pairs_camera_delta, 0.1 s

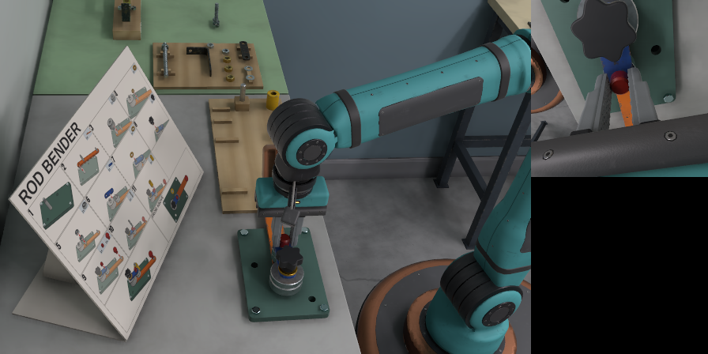R 33 103 1137, -9 75 66, -99 2 -16, 19. Camera 899, 9 -75 -66

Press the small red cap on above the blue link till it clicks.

position x=+1 y=-1 z=+0 grip=-11
